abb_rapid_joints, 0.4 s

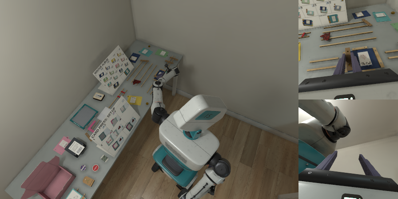R joints -57 -5 12 107 -8 108 -133, 117 -241 250, 41 18 89, 60 -79 -12, 90. L joints 66 47 -78 42 -142 85 108, 499 677 54, -17 69 -70, 97 25 0, 21. Torso joints 386. Base. Camera -340 -140 1487, 34 41 -85, 70 -71 -6
T_ROB_R: MoveAbsJ [-56.8,-4.9,12.4,106.9,-7.9,107.6,-133.0], vmax, fine, tool0;
T_ROB_R: g_MoveTo 89.7;
T_ROB_L: MoveAbsJ [65.8,46.7,-78.2,42.4,-141.7,84.9,108.1], vmax, fine, tool0;
T_ROB_L: g_MoveTo 20.7;
Set_torso [386.4];
Set_base [0.0,0.0,0.0];

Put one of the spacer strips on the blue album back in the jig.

T_ROB_L: MoveAbsJ [64.1,43.8,-78.4,37.2,-141.7,81.5,108.3], vmax, fine, tool0;
T_ROB_L: g_MoveTo 0.0;
